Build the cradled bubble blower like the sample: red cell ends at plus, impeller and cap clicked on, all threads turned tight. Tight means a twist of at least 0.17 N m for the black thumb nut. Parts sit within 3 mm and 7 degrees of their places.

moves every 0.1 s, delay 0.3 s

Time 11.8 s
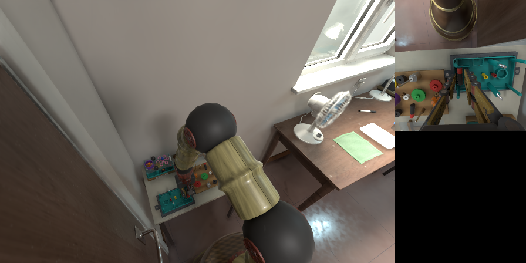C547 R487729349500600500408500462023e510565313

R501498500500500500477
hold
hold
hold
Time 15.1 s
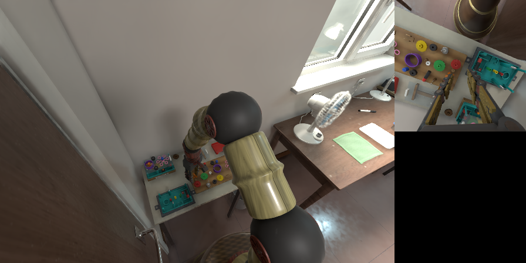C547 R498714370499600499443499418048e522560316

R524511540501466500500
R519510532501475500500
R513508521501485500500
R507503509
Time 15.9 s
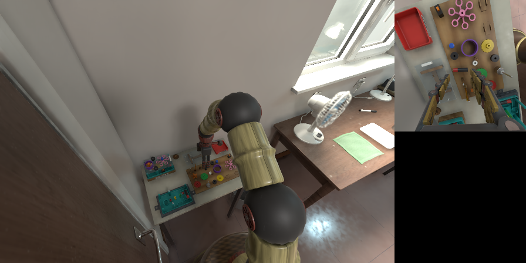C548 R512722394500600499515499401057e528571330

R500515498
R500519497
R501517499
R501513499
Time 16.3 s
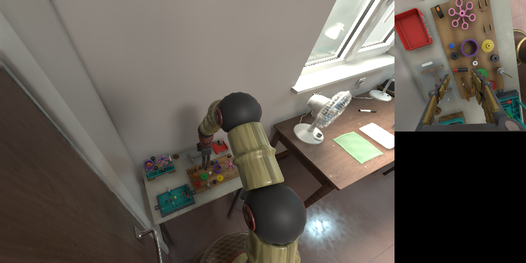C547 R512723395500600500515500401057e528571331

R501508499
R501503499
R501500499
hold
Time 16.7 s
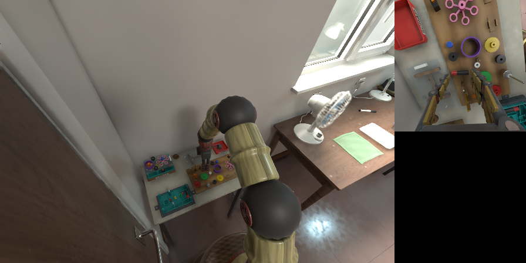C548 R512731394500600500515500401057e527577334

R501498499500500500478
hold
hold
hold
hold
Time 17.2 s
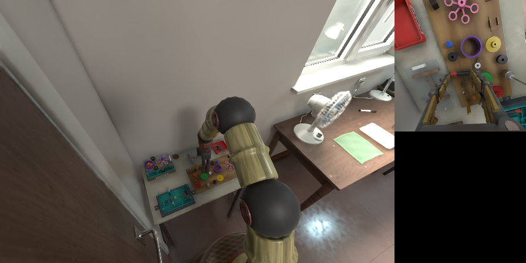C548 R512732394500600500515500401057e527577334

hold
hold
hold
hold
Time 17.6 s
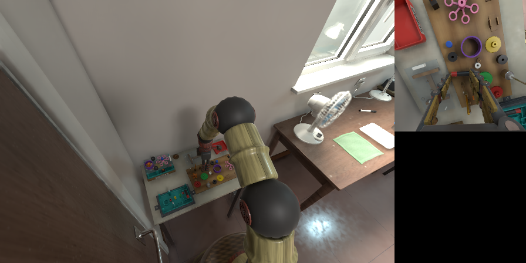C548 R512732394500600500515500401049e527577334

hold
hold
hold
R501487499
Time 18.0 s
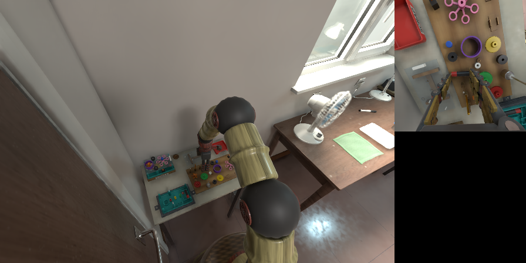C548 R512732394500600500515500401048e527577334

R500474498
R495460496500499500500
R489454492500498500500
R480457486500497500500
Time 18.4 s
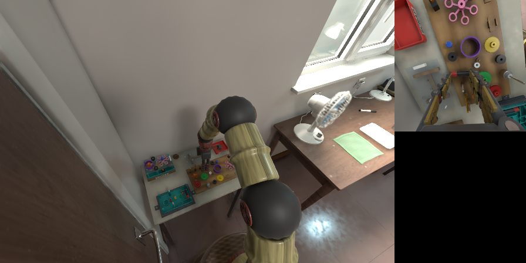C548 R512727393500600500515500401048e527574332

R471465480499495500500
R463477475499494500500
R460484472499494500500
R463489467499494500500
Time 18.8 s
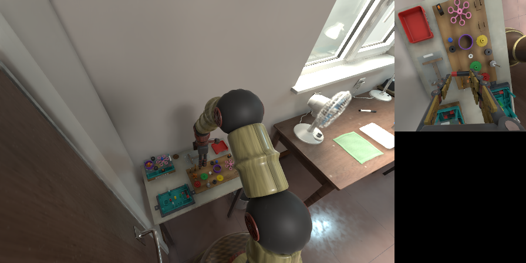C547 R505712390500600501518501402048e526564324

R468488462500494501500
R477488456500494501500
R485488452499494501500
R490493451499494501500
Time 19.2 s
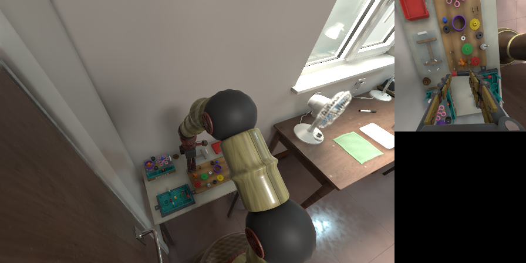C548 R490706377501600500527500404048e519558315

R493500454499495501500
R495516462499495500500
R496532472499496500500
R498543482
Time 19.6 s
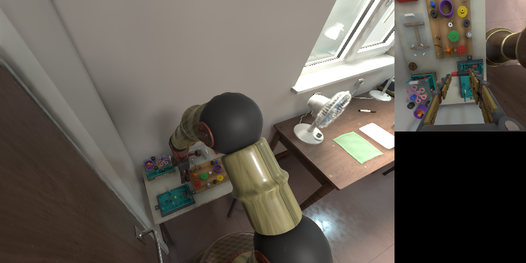C547 R483703358500600501535501406048e517552303

R500542490
R501532495
R501520497
R501508498
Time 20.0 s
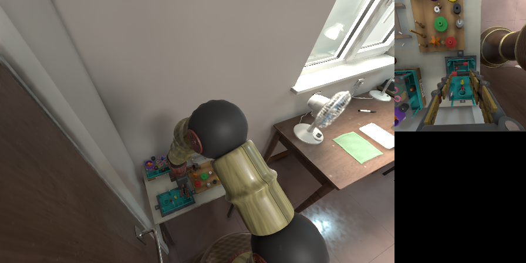C547 R481719348501600500539499408048e510558306

hold
hold
R501498500
hold
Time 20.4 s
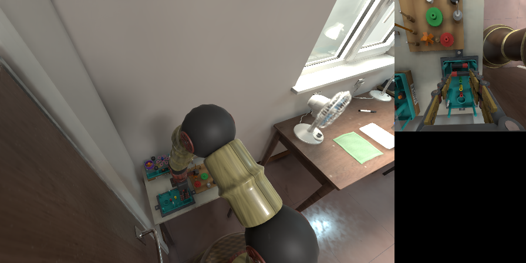C547 R481725347500600500539500408048e508562308

R501500500
R501502499
R501505498
R501506498
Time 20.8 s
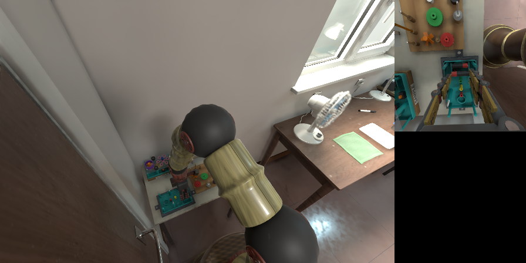C547 R481725347500600500539500408048e508562309

R501505499
R501505499
R501503499
hold
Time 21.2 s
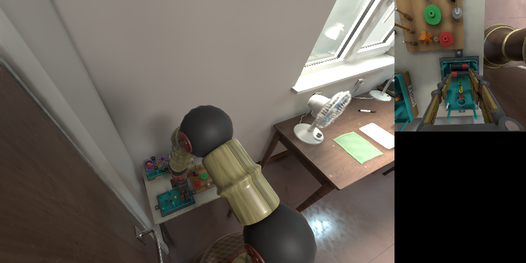C547 R481728347500600500539500408048e507564310

hold
R501499500500501500510
hold
hold
hold
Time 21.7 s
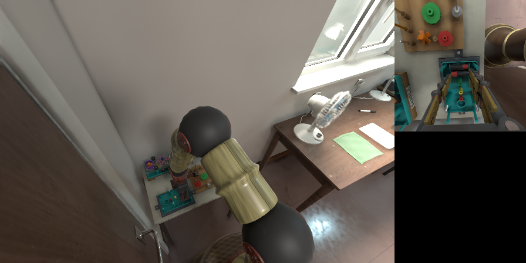C547 R481729347500600500539500408048e507565311

hold
hold
hold
hold
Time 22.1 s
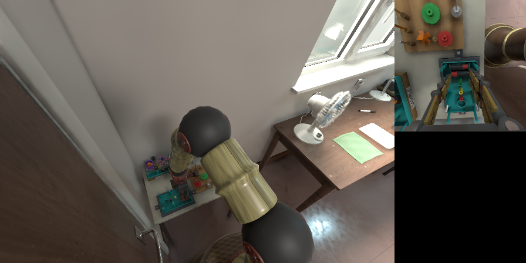C547 R481729347500600500538500407055e507565311

R501497499
R501493499
R501490499
R501492499
R501496499
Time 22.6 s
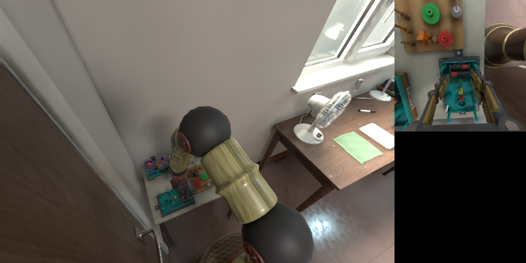C547 R481729347500600500538500407058e507565310

hold
R500499500500500501470
hold
R502498499500500500500
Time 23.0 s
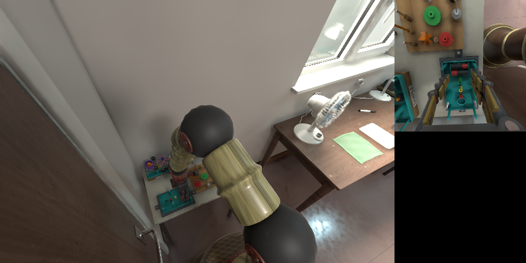C547 R481727347500600500538500407058e508564310

R502498499
hold
hold
hold
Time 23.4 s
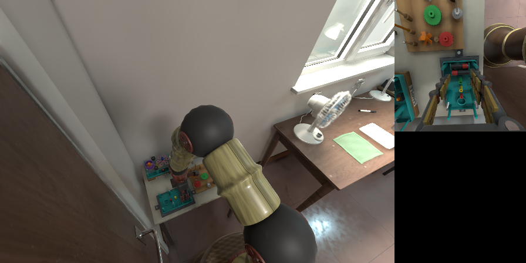C547 R481727347500600500538500407047e508564310

hold
R501499499
R501503499
R501508499
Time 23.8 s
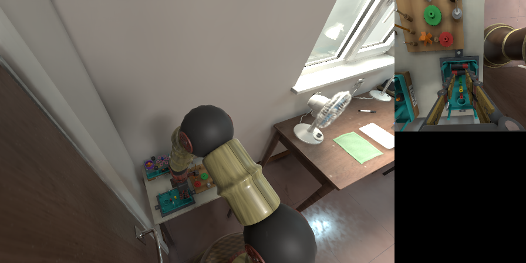C547 R481727347500600500538500407028e508564310

R501509499
R501508498
R502508497
R503509497
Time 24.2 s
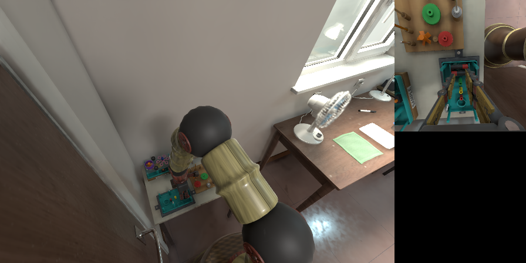C547 R481729347500600500538500407028e507565311

hold
hold
R502503498
R501495499499500500496
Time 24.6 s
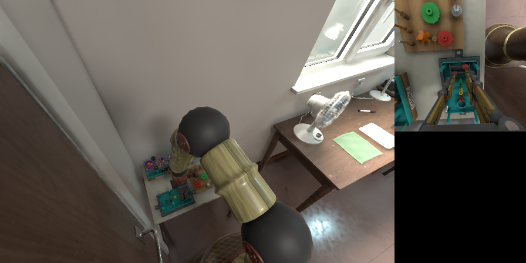C547 R481730348500600501538500407028e506566312

R502484500
R504471502
R511461508501499501500
R520459515500498500500
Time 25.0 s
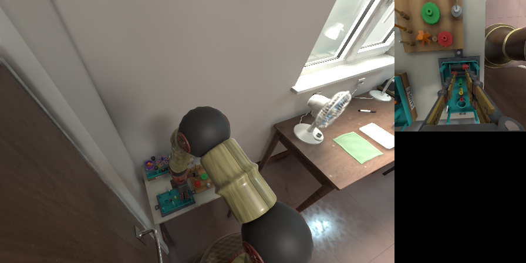C547 R482728347501600499538499407028e508564310

R529469525500498500500
R536482532500498500500
R540496535499497499500
R540503536500496499500
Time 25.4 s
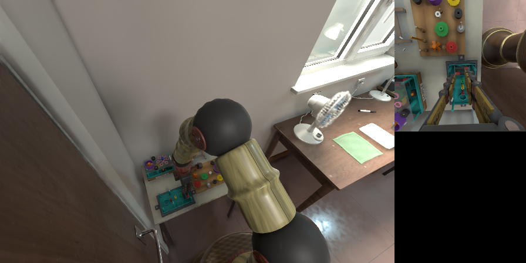C547 R488713354499600500540501408025e517555306

R540507536500496499500
R541508535501496499500
R541508535501496499500
R541508535501496500500
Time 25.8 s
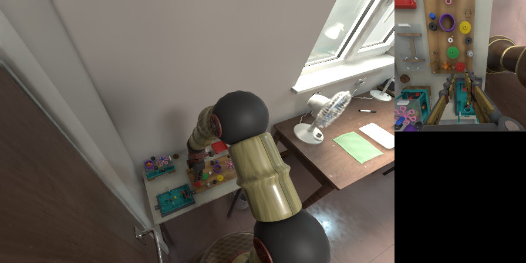C547 R502713367499600499544500410025e523556311

R541508536501496500500
R541508536501496499500
R541508536501496499500
R541508536500496499500
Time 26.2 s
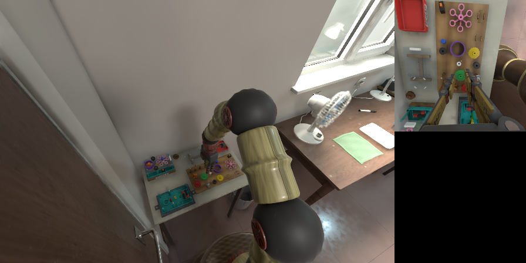C547 R521717384499600499549500413025e533563323

R541508536501496499500
R540508535501496500500
R539508533501497500500
R536508531501497499500
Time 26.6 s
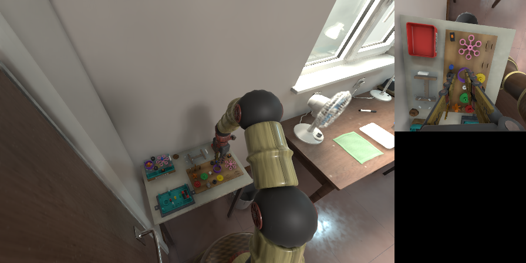C548 R535721397500600499554499416025e540569330

R527507524
R517505515
R508502506
hold
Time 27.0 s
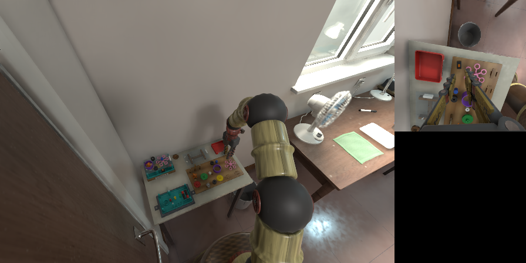C548 R550725410500600499558500418025e548577338

R499499498
hold
hold
hold
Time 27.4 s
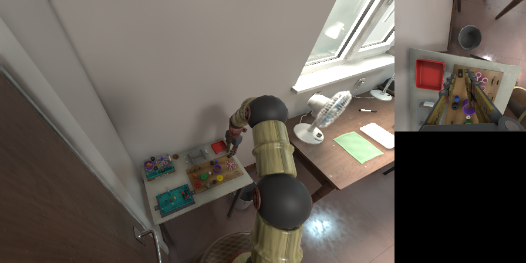C548 R554726413500600500558500418025e550580340

R499499499
hold
R499498498
hold
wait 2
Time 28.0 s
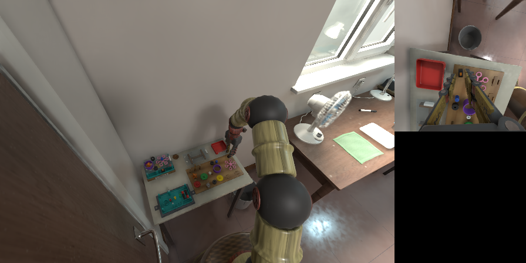C548 R553726413500600500558500418025e550580340

R500505499500502500500
R500512498500505500500
R500514498
R501509499
R500503500
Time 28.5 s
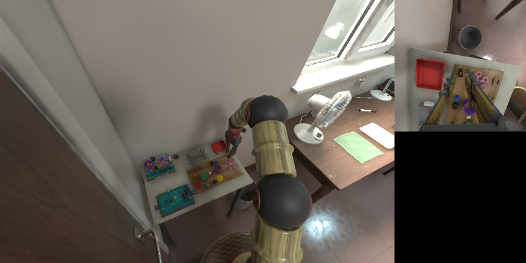C548 R553728413500600500556500417025e550582342

R500500499
hold
R500498499500500500475
hold
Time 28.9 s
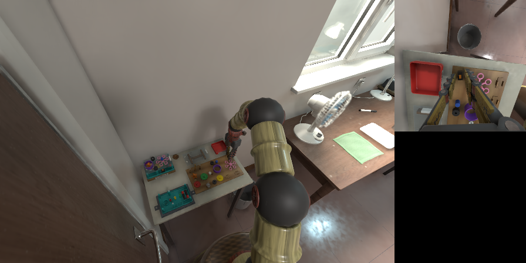C548 R553732413500600500554500416025e550584342

hold
hold
hold
hold
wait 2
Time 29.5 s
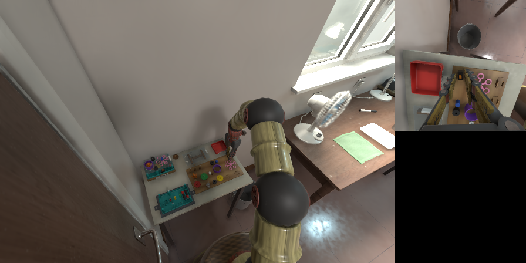C548 R553732413500600500554500416020e550584342

hold
hold
hold
hold
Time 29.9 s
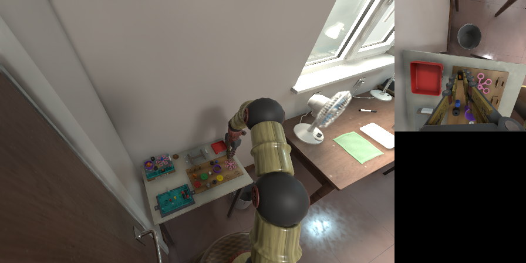C548 R553732413500600500554500416013e550584342

R497489496
R493480492
R482475481500501500500
R472479469500502500500
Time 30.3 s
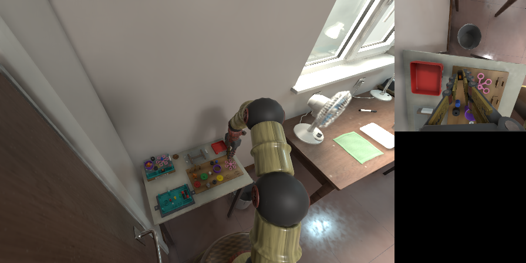C548 R553731413500600500554500416013e550583342

R465484463500502500500
R462489462499502500500
R462492462499502501500
R463493461499502501500
